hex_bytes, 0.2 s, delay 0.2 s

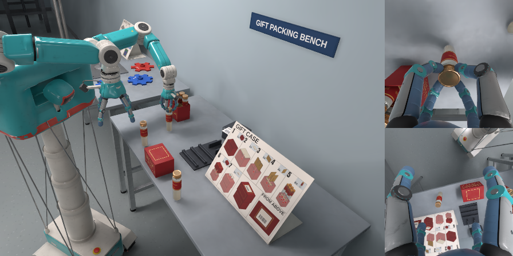R -248 500 823, 0 100 0, 48 0 88, 126, tips 0 -73 123, 72 0 123, 0 72 123, -72 0 123. L -102 768 1335, 0 100 -1, -25 0 -97, 29, tips 0 22 123, 21 0 123, 0 -21 123, -22 0 123. Base. Camera 916, 2 56 83, 100 -4 0

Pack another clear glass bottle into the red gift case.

8008008008008008000008008008008008008008008008008008008008067E5648800800800E2380082681B84180081F8007C78297C8800823800800800
